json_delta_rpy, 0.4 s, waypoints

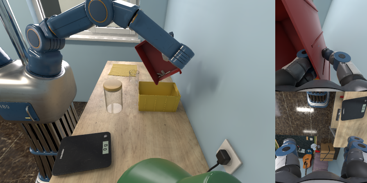R 441 81 431, 0 0 -100, 0 100 0, 115, tips 0 -72 116, 15 70 117, -15 70 117. L -21 758 344, -97 9 -23, -1 93 37, 0, tips 0 12 115, 14 -10 120, -16 -4 118. Camera 657 577 560, -82 2 -57, 0 100 4

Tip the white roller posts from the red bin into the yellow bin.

{"right": {"position": {"x": 0.0, "y": -0.2, "z": -0.1}}, "left": {"position": {"x": 19.7, "y": -8.4, "z": -15.1}, "rotation": {"roll": 4.2, "pitch": 15.5, "yaw": -3.3}, "thumb": {"thumb_x": 0.0, "thumb_y": -18.5, "thumb_z": -16.0}, "index": {"index_x": 4.0, "index_y": 25.0, "index_z": -17.0}, "middle": {"middle_x": 0.0, "middle_y": 10.0, "middle_z": -6.0}}}
